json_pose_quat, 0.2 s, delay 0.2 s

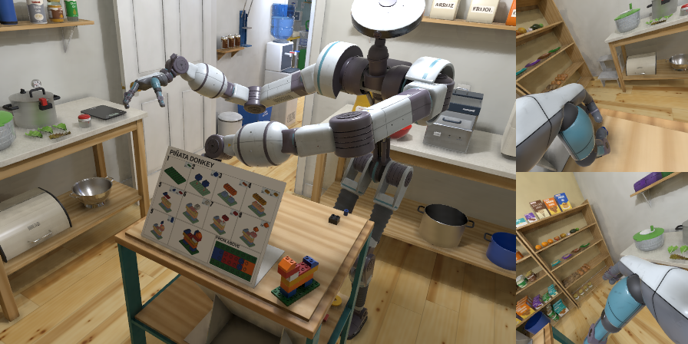R 680 -692 1145, 52 62 -59, 76 -65 0, 119, tips 21 -14 152, 30 130 154, 6 130 155. L 740 -320 897, -10 -13 -99, -82 58 1, 4, tips 24 -40 133, 26 -76 135, 9 -54 93. Base. Camera 1445 694 1628, -65 -61 -45, -71 71 6
{"right": {"position": [0.680, -0.692, 1.145], "rotation": [0.190, -0.809, -0.376, -0.410], "gripper": 0.119, "thumb": [0.021, -0.014, 0.152], "index": [0.030, 0.130, 0.154], "middle": [0.006, 0.130, 0.155]}, "left": {"position": [0.740, -0.320, 0.897], "rotation": [0.075, 0.459, -0.885, 0.036], "gripper": 0.004, "thumb": [0.024, -0.040, 0.133], "index": [0.026, -0.076, 0.135], "middle": [0.009, -0.054, 0.093]}, "base": [0.000, 0.000, 0.000]}

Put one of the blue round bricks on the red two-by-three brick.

{"left": {"position": [0.740, -0.320, 0.890], "rotation": [0.075, 0.459, -0.884, 0.037]}}
